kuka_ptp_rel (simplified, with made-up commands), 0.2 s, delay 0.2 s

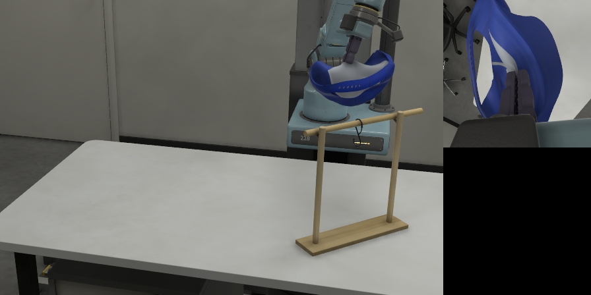R joints -22 29 -13 66 -36 83 52, 655 93 431, 32 -25 -91, -86 -49 -17, 2. Torso joints 493. Base. Camera 2261 165 829, -90 -21 -37, -23 97 0

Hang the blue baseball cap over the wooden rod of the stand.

PTP_REL {A1 -0.13, A2 4.10, A3 0.01, A4 -5.37, A5 -0.17, A6 1.92, A7 -0.30}
GRIP(0.0)
